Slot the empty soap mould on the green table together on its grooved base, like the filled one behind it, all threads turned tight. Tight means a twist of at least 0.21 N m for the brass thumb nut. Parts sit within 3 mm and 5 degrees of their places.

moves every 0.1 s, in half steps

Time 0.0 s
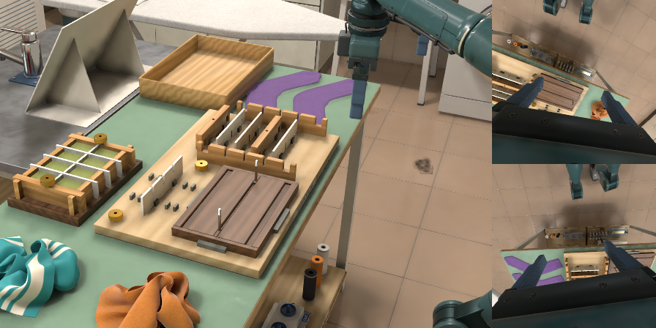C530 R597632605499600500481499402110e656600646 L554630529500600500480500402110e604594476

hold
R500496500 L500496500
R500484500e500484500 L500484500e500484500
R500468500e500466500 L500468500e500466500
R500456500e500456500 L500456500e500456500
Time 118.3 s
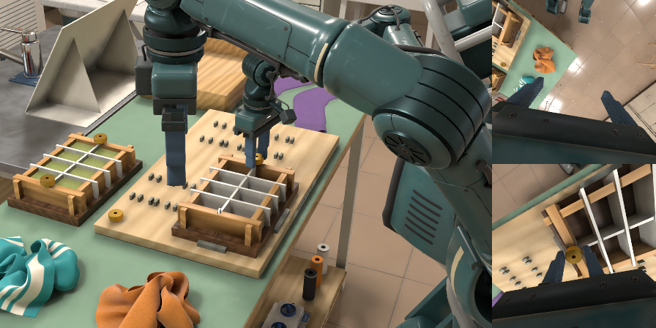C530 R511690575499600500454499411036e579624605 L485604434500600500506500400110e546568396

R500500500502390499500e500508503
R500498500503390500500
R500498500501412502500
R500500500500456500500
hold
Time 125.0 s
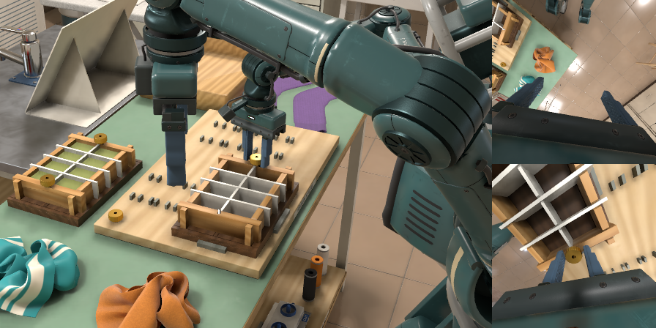C530 R511690575499600500421499561036e579624605 L485604434500600500506500400110e547568396

R500500500500388500500
R500500500500390500500
R500500500500390500500
R500498500501390502500e501506502
R500498500501390502500
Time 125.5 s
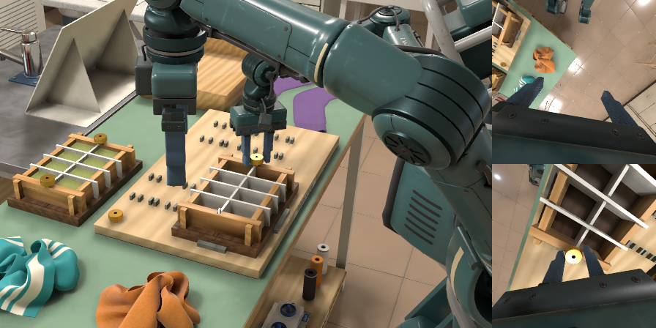C530 R511690575499600500411499455036e579625605 L485604434500600500506500400110e547568396

R500500500500388500500
R500502500502388499500
R500500500502390499500
R500500500500388500500
R500500500500396500500
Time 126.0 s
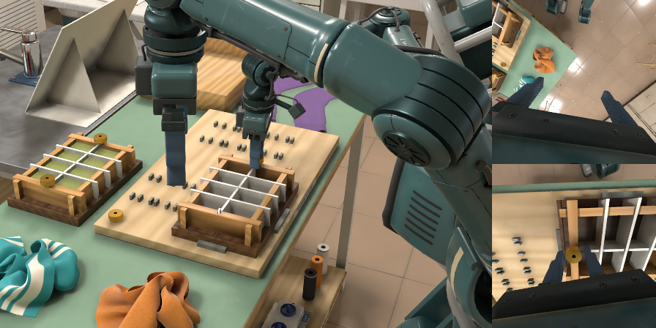C530 R511690575499600500493500400036e579625605 L485604434500600500506500400110e546568396

R500500500500436500500
R500500500500476500500
hold
R500500500500500500464
hold
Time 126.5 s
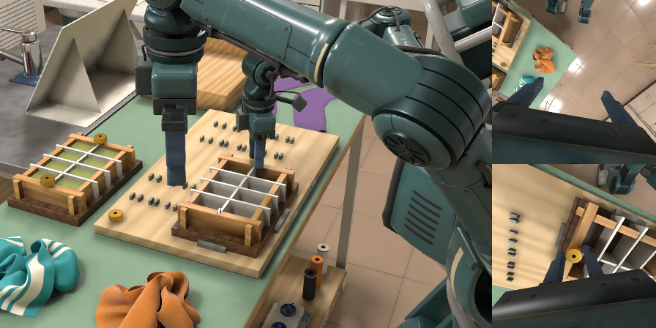C530 R511690575499600500522500402030e579625605 L485604434500600500506500400110e546568396

hold
hold
R500500500500508500500
R500500500500546500500
R500500500500588500500
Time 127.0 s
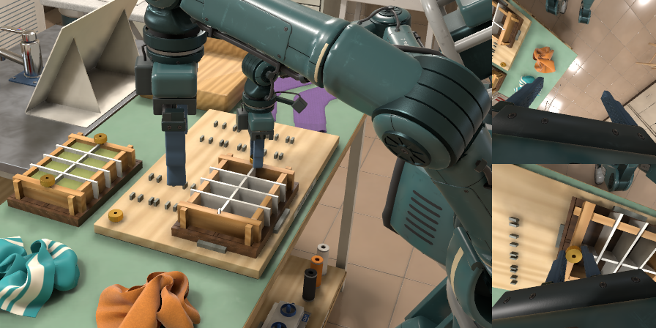C530 R511690575499600500508500400029e579625605 L485604434500600500506500400110e546568396

R500500500500606500500
R500500500500610500500
R500500500500610500500
R500500500500610500500
R500500500498612501500
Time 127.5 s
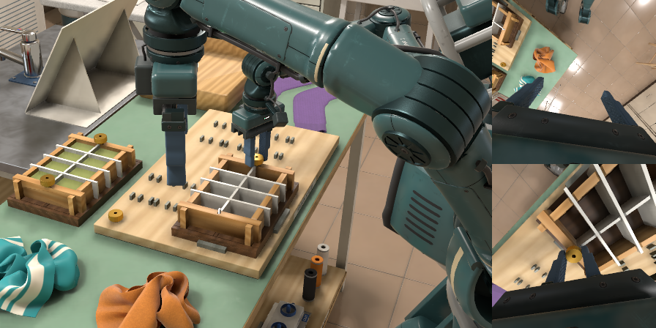C530 R511690575499600501420500440029e579624605 L485604434500600500506500400110e546568396

R500500500498612501500
R499500498498612501500
R499500498498610501500
R499500498498610501500
R499500498498612501500
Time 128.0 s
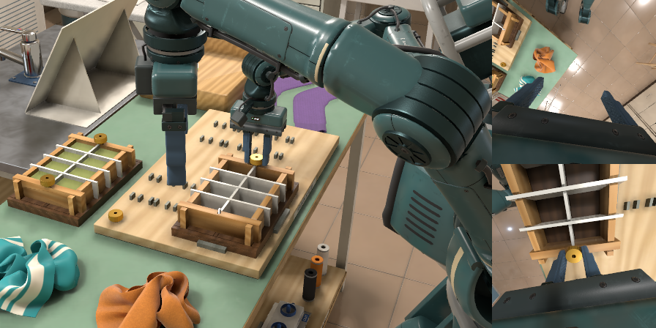C530 R511690575499600500407499537029e579624605 L485604434500600500506500400110e546568396

R499500498498612501500e503506503
R499500498498612501500
R499500498500610500500
R497500500500610500500
R497500500498610501500
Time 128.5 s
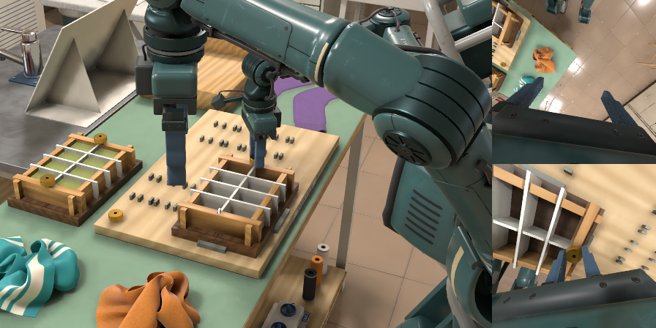C530 R511690575500600500484500599029e579625605 L485604434500600500506500400110e546568396

R497500500498610501500
R497500500500612500500
R497500500500612500500
R498500501500610500500
R498500501500612500500
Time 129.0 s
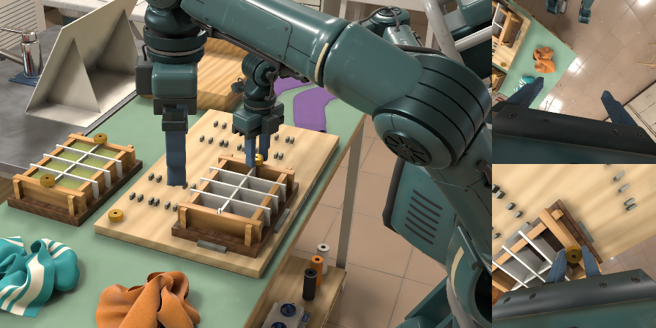C530 R511690575500600500576500565029e579625605 L485604434500600500506500400110e546568396

R498500501500612500500
R498500501500610500500
R498500501500612500500
R498500501500612500500
R498500501500610500500
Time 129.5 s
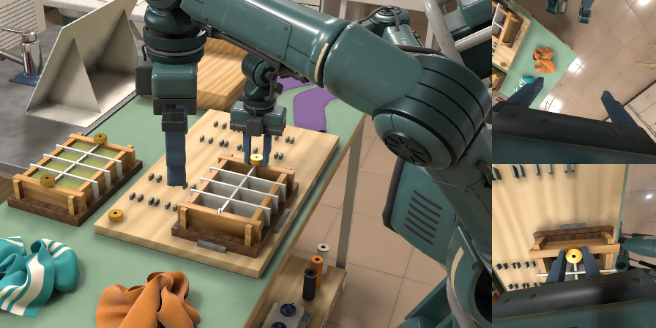C530 R511690575500600500595500468029e579624605 L485604434500600500506500400110e546568396

R498500501500604500500
R500500500500566500500
hold
hold
hold
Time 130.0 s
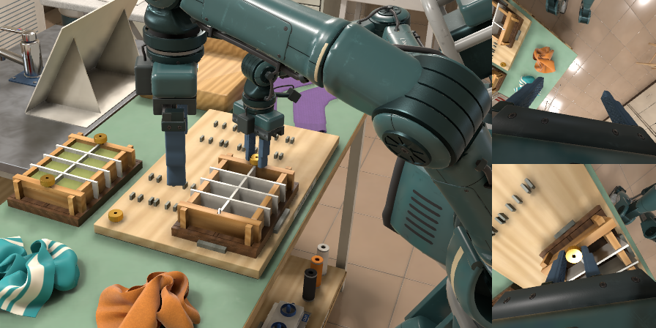C530 R511690575500600500568500426029e579624605 L485604434500600500506500400110e546568396

R500500500500500500510
R500500500500500500507
hold
hold
R500500500500476500500
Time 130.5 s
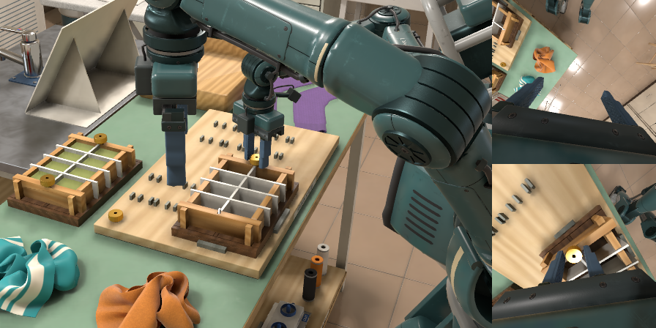C530 R511690575499600500569500428036e579624605 L485604434500600500506500400110e546568396

R500500500500432500500
R500500500500400500500e503506503
R500500500501390502500
R500500500501390502500
R501500502500390500500
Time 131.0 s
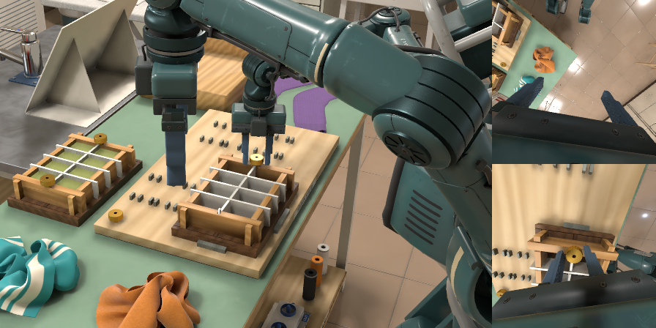C530 R511690575499600500599501512036e579625605 L485604434500600500506500400110e546568396

R500500500500388500500
R500500500500390500500
R500500500500388500500
R500500500500390500500
R500500500501390502500
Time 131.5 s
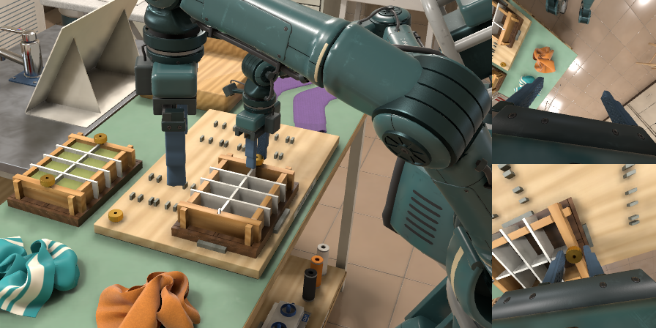C530 R511690575499600500541501591036e579625605 L485604434500600500506500400110e547568396

R500500500501390502500
R500500500502390499500
R500500500502390499500
R500500500500388500500
R500498500500388500500
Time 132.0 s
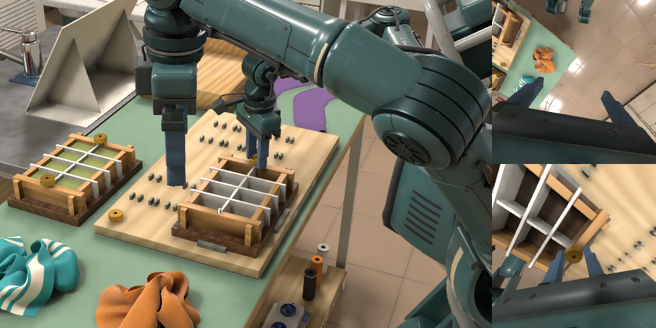C530 R511690575499600500443499582036e579624605 L485604434500600500506500400110e547568396

R500498500500390500500
R500500500500390500500
R500500500500388500500
R500500500500388500500e503506503
R500500500500388500500
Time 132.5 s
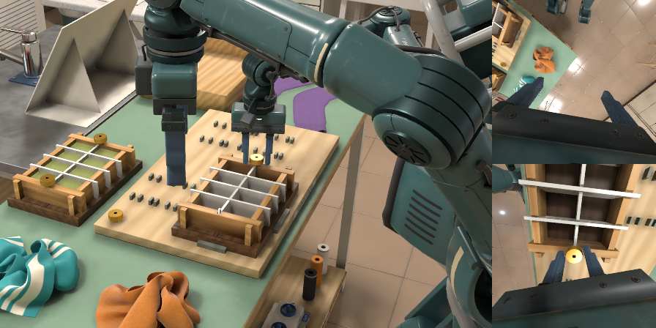C530 R511690575499600500400499493036e579624605 L485604434500600500506500400110e547568396

R498500501500390500500
R500500500500390500500
R500500500500390500500
R500500500500390500500
R500500500500388500500
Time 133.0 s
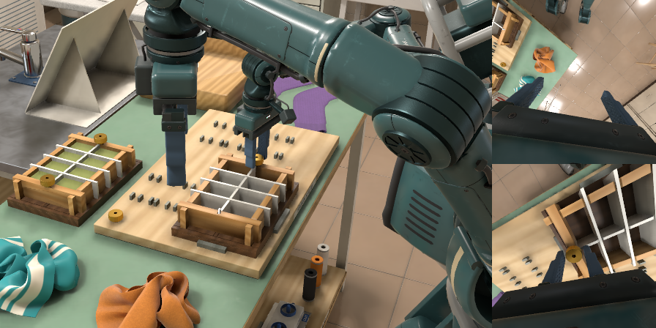C530 R511690575499600500454499411036e579625605 L485604434500600500506500400110e546568396

R500500500501390502500
R500500500501390502500
R500500500502414499500
R500500500502458499500
hold
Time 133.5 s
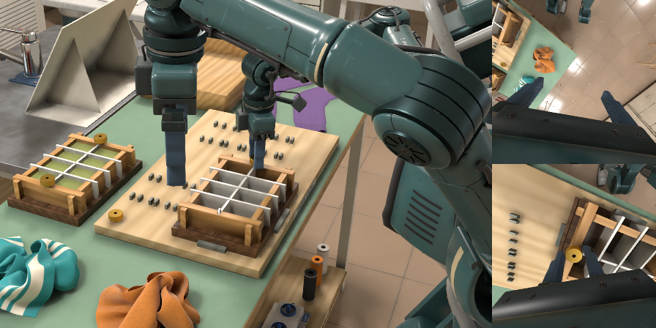C530 R511690575499600500522500402036e579625605 L485604434500600500506500400110e547568396

R500500500500500500500
R500500500500500500464
hold
hold
hold
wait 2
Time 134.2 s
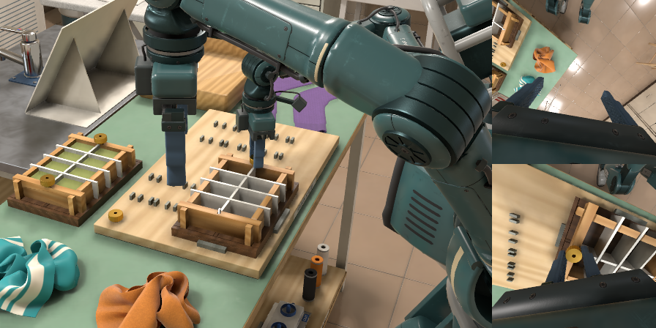C530 R511690575499600500522500402029e579625605 L485604434500600500506500400110e546568396

R500500500500524500500
R500500500500564500500
R500500500500594500500
R500500500500602500500
R500500500498604501500
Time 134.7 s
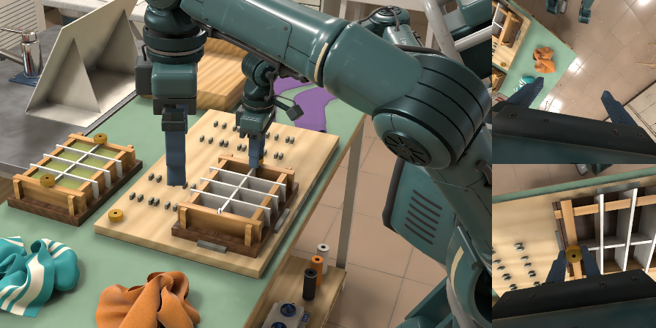C530 R511690575499600500463500407029e579624605 L485604434500600500506500400110e546568396

R500500500498604501500
R500500500500604500500
R500500500498604501500
R500500500498602501500
R500500500498604501500e501508502
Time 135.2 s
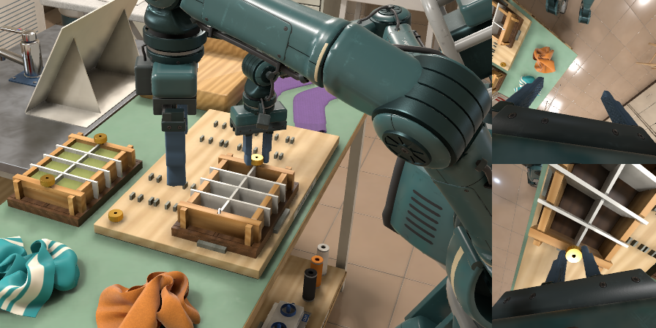C530 R511690575499600500405499468029e579624605 L485604434500600500506500400110e546568396

R499500498498604501500
R499500498498604501500
R499500498500604500500
R499500498500606500500
R499500498498604501500
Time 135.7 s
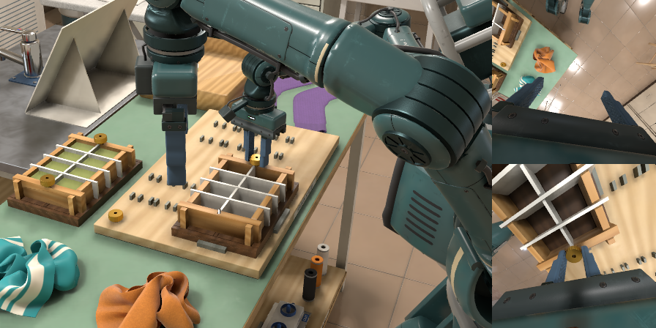C530 R511690575499600500426499568029e579625605 L485604434500600500506500400110e547568396

R500500500498604501500
R500500500500606500500
R500500500500606500500
R500500500500606500500
R501500502500606500500
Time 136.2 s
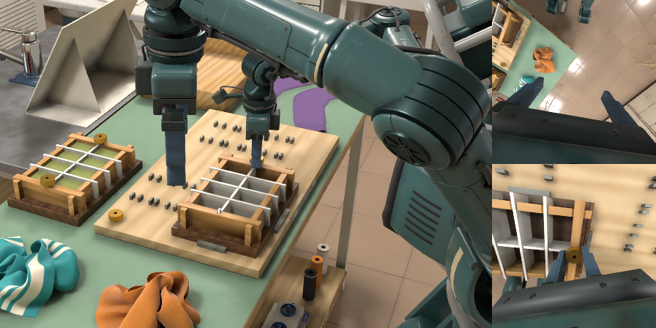C530 R510690575499600500513500599029e579625605 L485604434500600500506500400110e546568396

R500500500500606500500
R500500500500606500500
R500500500500584500500
R499500498498542501500
hold
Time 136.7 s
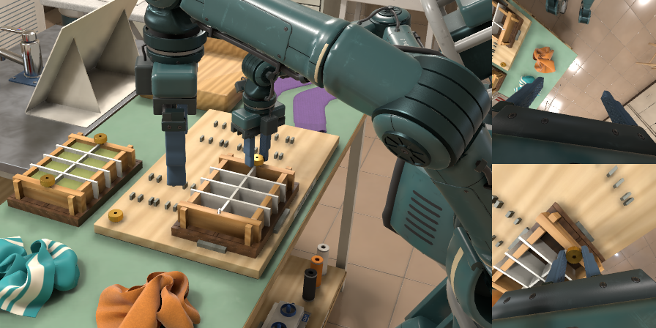C530 R511690575499600501577500564029e579625605 L485604434500600500506500400110e546568396

hold
R499500498500502500510
hold
hold
hold
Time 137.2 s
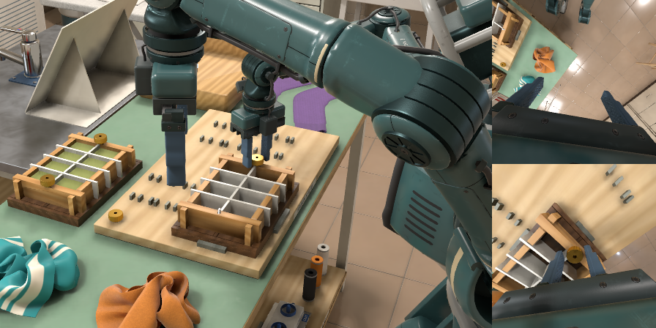C530 R510690575499600501578500562039e579625605 L485604434500600500506500400110e546568396

R500496500
R500472500500498500500
R493450498500496500500
R471456488500484500500
R447476474499470498500
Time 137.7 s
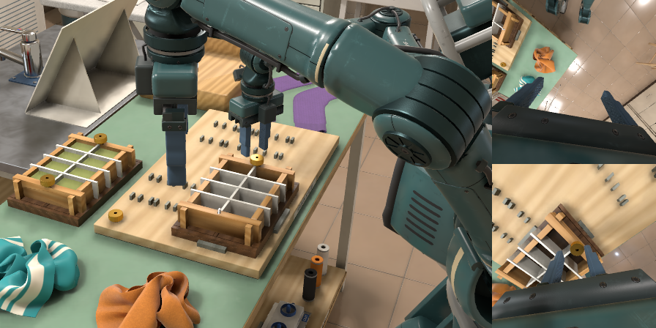C530 R508683574499600500575501566039e577626605 L485604434500600500506500400110e546568396

R435490469499464498500
R432498469500462500500e422542485
R432500469501462502500e424536478
R432498469501462502500e426534474
R435502469500464500500
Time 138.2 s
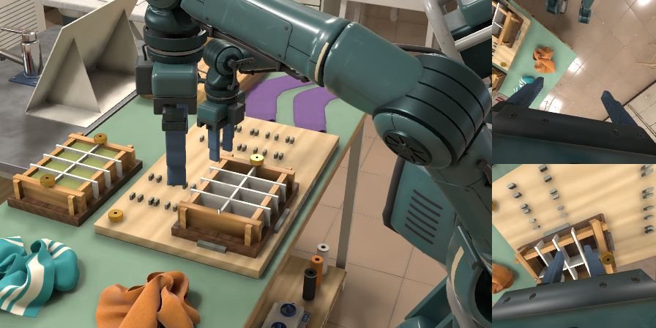C530 R490681565499600500548501588039e556638600 L485604434500600500506500400110e547567396

R432500469500464500500
R433500467500464500500
R433500467501462502500
R433500470501462502500
R433500470500464500500
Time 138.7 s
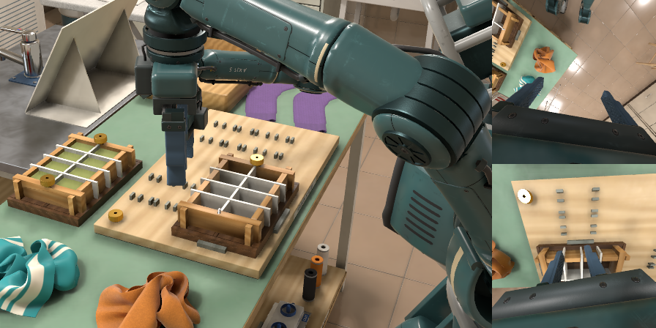C530 R472681557500600500515500599039e538643589 L485604434500600500506500400110e547568396

R435500469500464500500
R435500469500464503500
R435500469500464503500
R435500469501464502500
R432500469501462502500
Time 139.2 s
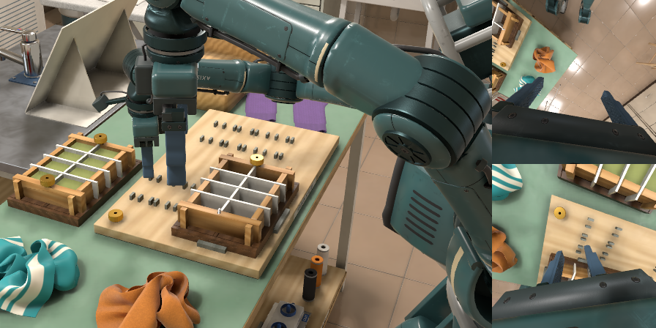C530 R454681548500600500481500598039e523642575 L485604434500600500506500400110e547568396

R432506469500464500500
R439530471498466501500
R447554474500470503500
R466568484501482502500
R485568494500492500500
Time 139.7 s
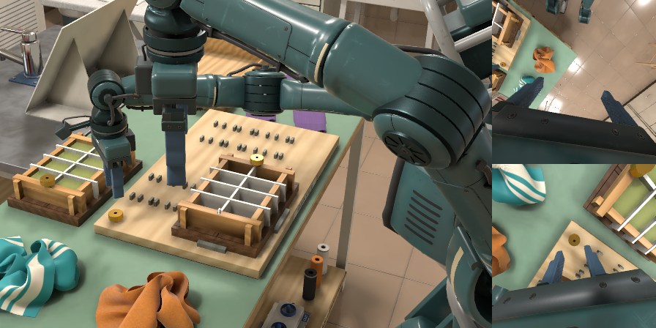C530 R440691541500600500454500589039e513642558 L485604434500600500506500400110e547568396

R496552501
R498530501
R500518500
R500512500
R500506500
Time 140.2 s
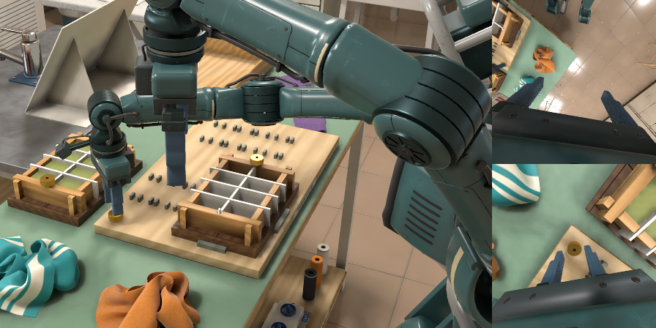C530 R439699541500600500453501588039e513645556 L485604434500600500506500400110e547568396

hold
hold
R500500500
R500502500
R503512500501498502500
R506522500
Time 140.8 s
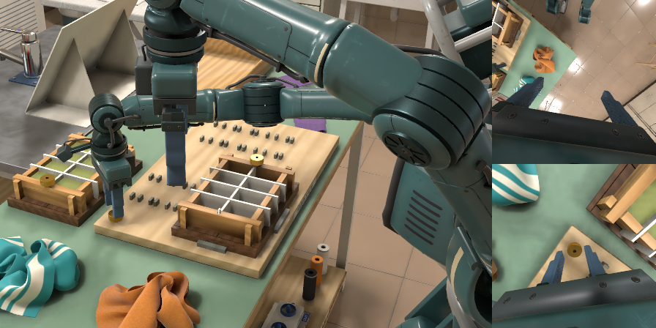C530 R440701541500600500453500588039e513646557 L485604434500600500506500400110e546568396

R504528502
R500528500
R499518498
hold
hold
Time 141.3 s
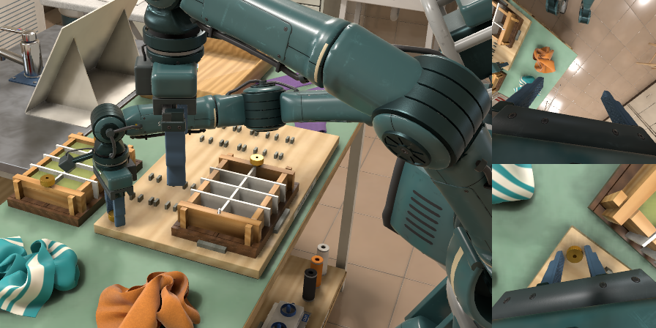C530 R440706541500600500453500588039e514648556 L485604434500600500506500400110e546568396

R500500500500500500461
hold
hold
hold
hold
hold
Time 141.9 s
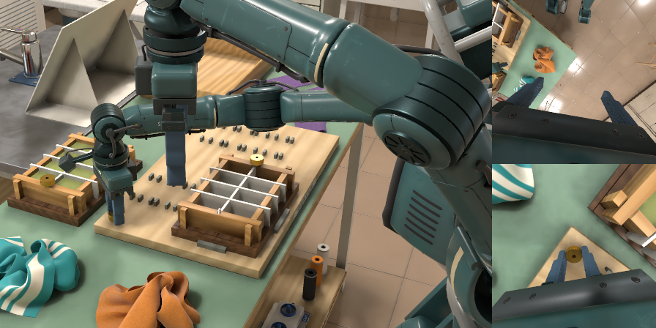C530 R440706541500600500453500588029e514648556 L485604434500600500506500400110e546568396

R500470500
R503436500500498500500
R506408500500492500500
R512400498500486500500
R519414495500476500500
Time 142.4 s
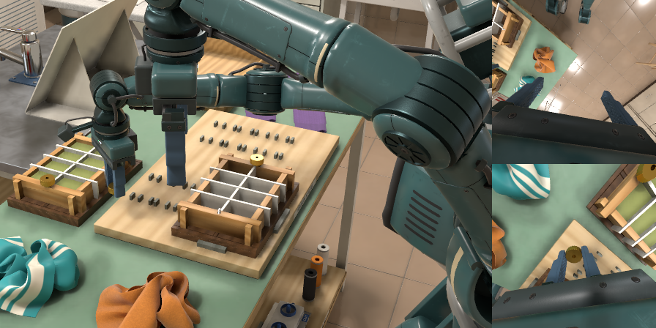C530 R441689541499600500448499585029e514641560 L485604434500600500506500400110e546568396

R528440492500466500500
R532470494499462498500
R532488494499462498500
R530498493502462499500
R530500493500462500500
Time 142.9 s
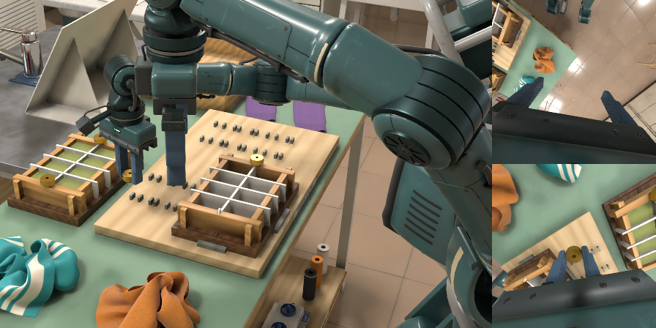C530 R450680539499600500420499560029e517640567 L485604434500600500506500400110e546568396

R532500491499462498500
R530500493499462498500
R530500493500462500500
R530500493500462500500
R530500493502462499500
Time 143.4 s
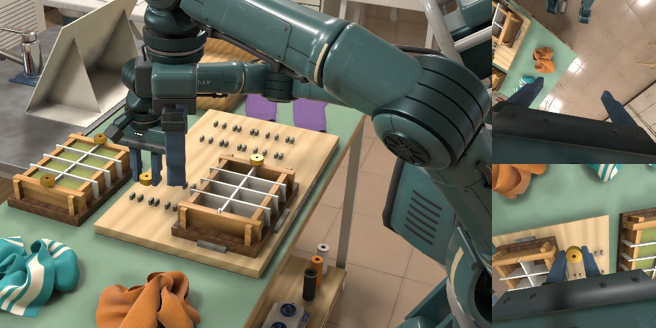C530 R458680537499600500404499528029e522641574 L485604434500600500506500400110e546568396

R530500493502462499500
R530500493500464500500
R530500493499462498500
R530500493499462498500
R530500493500462500500
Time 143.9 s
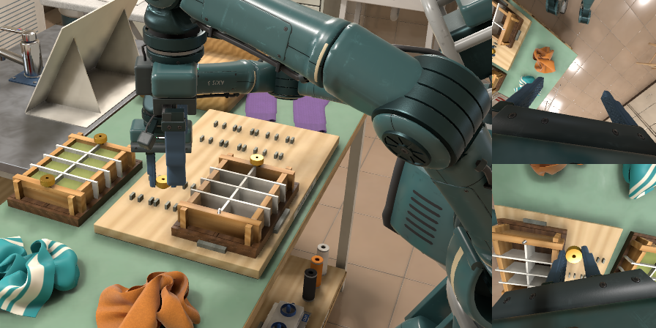C530 R466680535499600500400499493029e525641578 L485604434500600500506500400110e546568396

R530500493500462500500
R532500491500462500500
R530500493500462500500
R530498493500462500500
R530498493500464497500
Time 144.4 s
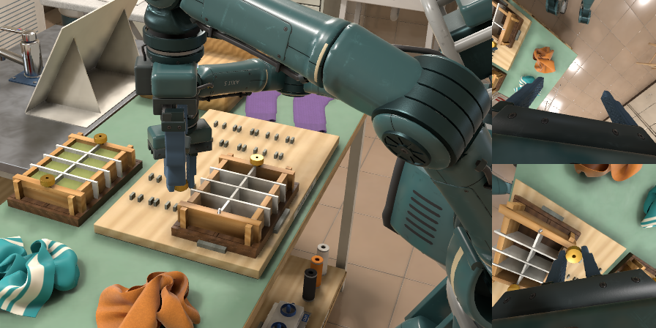C530 R475680533499600500409499458029e529641582 L485604434500600500506500400110e546568396

R530500493500462497500
R530502493500462500500
R530500493500462500500
R530498493500462500500
R530500493500462500500
